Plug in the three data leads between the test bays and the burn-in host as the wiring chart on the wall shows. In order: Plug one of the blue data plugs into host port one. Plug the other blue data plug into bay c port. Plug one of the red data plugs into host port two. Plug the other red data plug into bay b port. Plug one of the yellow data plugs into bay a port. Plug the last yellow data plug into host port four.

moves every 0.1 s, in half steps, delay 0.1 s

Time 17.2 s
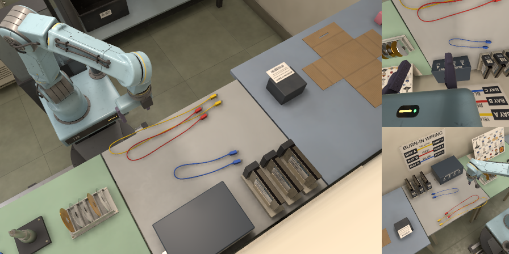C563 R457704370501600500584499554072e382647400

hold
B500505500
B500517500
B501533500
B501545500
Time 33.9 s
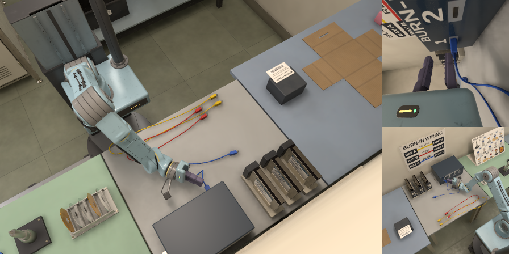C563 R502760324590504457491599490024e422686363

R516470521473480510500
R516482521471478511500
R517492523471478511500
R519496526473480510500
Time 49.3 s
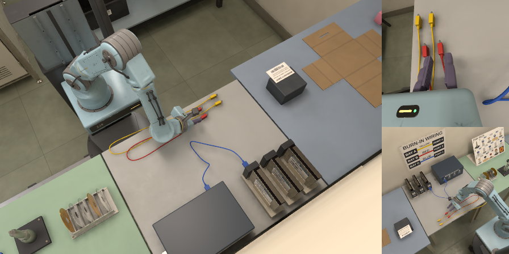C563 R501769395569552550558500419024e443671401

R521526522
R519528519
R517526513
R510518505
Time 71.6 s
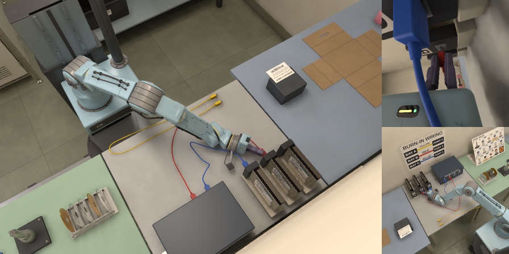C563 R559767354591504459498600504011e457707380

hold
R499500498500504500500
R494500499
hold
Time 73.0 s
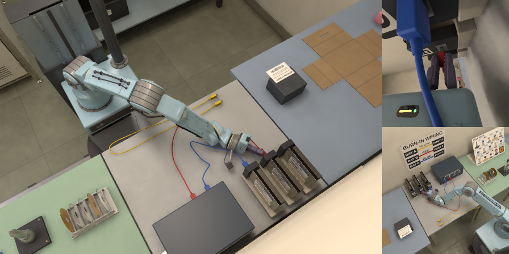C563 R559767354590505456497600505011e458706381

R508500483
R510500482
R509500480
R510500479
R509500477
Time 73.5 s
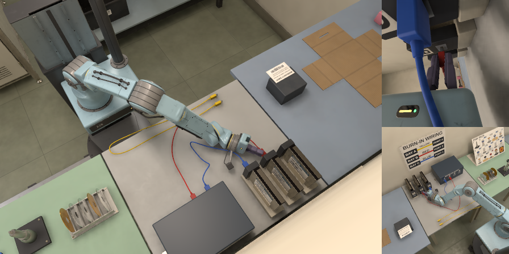C563 R559767353590504457497600505011e458706381

hold
hold
R508500479500502500500
hold
R508500476
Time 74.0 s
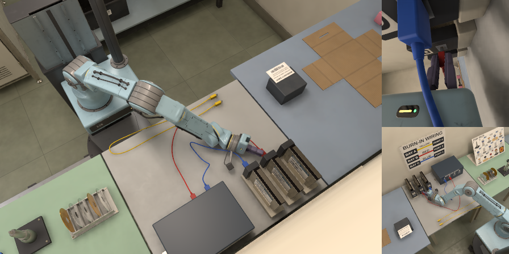C563 R559767353591504459497600504011e457706380

R509500477500504500500
hold
hold
R497502499500504500500
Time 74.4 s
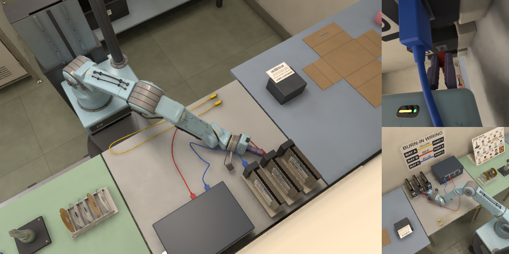C563 R559767353591504459497600504011e457706380

R496500500
hold
hold
hold
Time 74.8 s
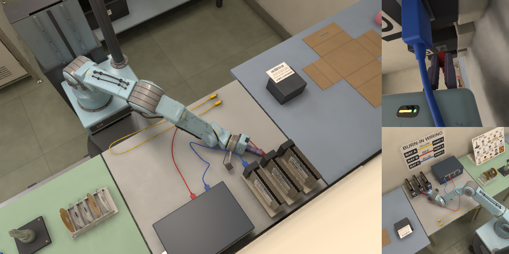C563 R559767353590504457497600504011e457705381

hold
R498500501
R501500502500502500500
R505500504501504502500
R508502502501504502500
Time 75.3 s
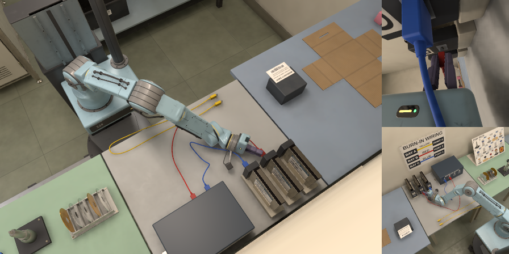C563 R559767353590504457497600504011e457705381

R507500493
R507500488
R508500483
R510500482
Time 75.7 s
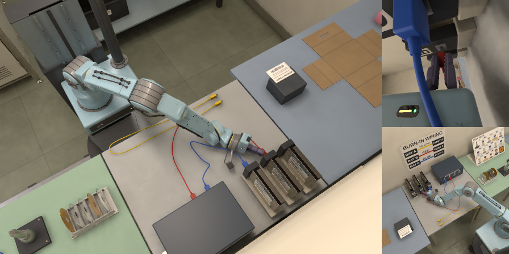C563 R560767354590505456497600505011e458706382

hold
R509500480
hold
R509500477
hold
R509500477500502500500
hold
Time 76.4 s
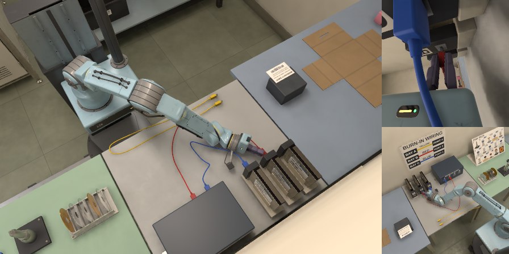C563 R560767354590505457497600505011e458706382

R508500479
R508500479499504498500
hold
hold
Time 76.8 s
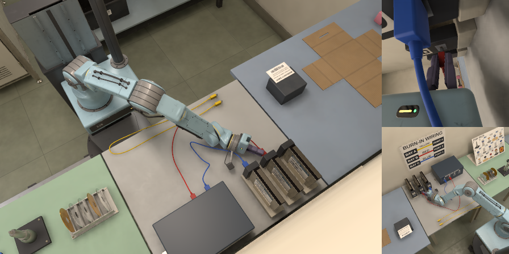C563 R560767354591504458497600504011e458706381

R497500499
R496500500
R498500501
hold
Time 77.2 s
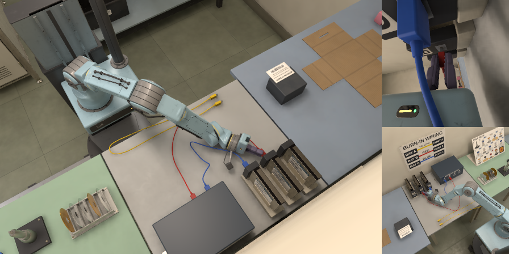C563 R559767353590504456497600504011e458706381

hold
R495500503501508502500
R493500507501516502500
R495498508501514502500
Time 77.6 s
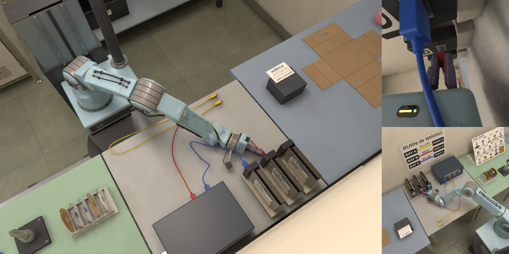C563 R558767354588505453497600505011e458705382

hold
R499500498
hold
hold
R502502496
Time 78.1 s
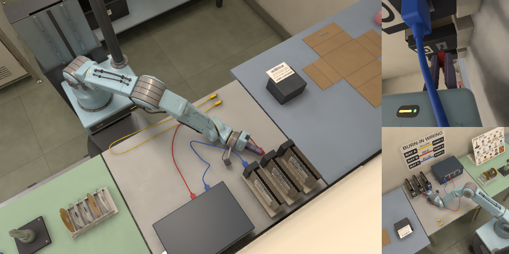C563 R558767354586506449497600505011e459704384

R505502492
R505502492
R505500492
R505500492
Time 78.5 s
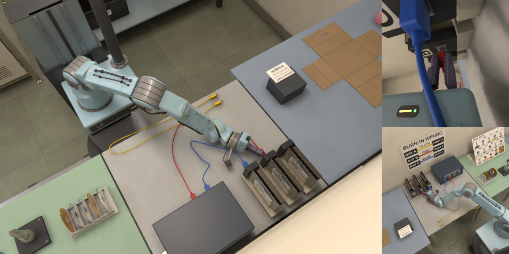C563 R559767353586505449497600505011e459705384

R505500490
hold
hold
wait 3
R507500488
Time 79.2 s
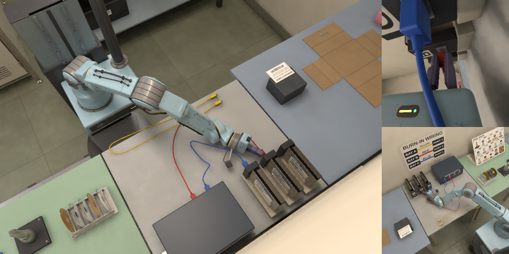C563 R559767353586506450497600505011e459706384

R509500485
R509500485
R508500483
R510500482
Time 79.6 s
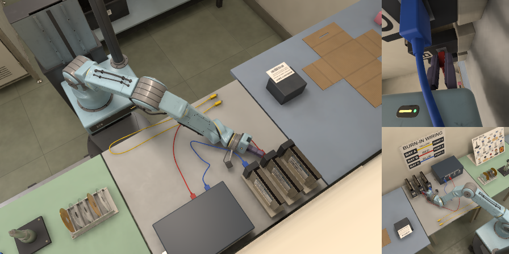C563 R559767352586506450497600505011e459706384

R509500480
R509500480
hold
R507500481
